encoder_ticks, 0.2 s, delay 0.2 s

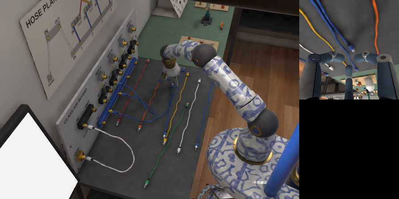R joints 12 57 -18 73 -2 46 19, 584 -287 855, -3 -29 -96, 78 -61 16, 27, tips 0 -21 132, 18 11 132, -19 10 133. Torso joints 552. Base. Camera 30 853 2029, 37 -58 -72, -85 -52 -1
2181,2697,1845,2884,2028,2573,2269,27,0,-21,132,18,11,132,-19,10,133,552,0,0,2048

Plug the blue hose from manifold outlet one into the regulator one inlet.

2185,2732,1847,2878,2030,2542,2274,27,0,-21,132,18,11,132,-19,10,133,552,0,0,2048
